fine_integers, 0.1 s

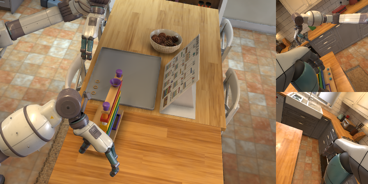R 777 -553 288, 0 0 -100, 87 -50 0, 119, tips 21 -14 152, 30 130 154, 6 130 155. L 668 -23 372, 0 0 -100, 3 100 0, 59, tips 21 -18 154, 34 -98 155, 9 -98 154. Base. Camera 816 -1384 1345, 6 75 -65, 99 3 12
77653,-55305,28821,-27166,-15752,-33,11900,2132,-1362,15190,2993,12958,15361,577,13025,15452,66794,-2312,37174,414,31373,38,5935,2103,-1826,15356,3396,-9784,15456,883,-9818,15449,0,0,0

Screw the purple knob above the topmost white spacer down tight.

77674,-55339,28771,-27158,-15751,-49,11900,2124,-1353,15192,2996,12954,15362,572,13023,15453,66144,-2208,37163,429,31479,11,5917,2113,-1801,15356,3394,-9805,15458,879,-9825,15445,12,-11,1
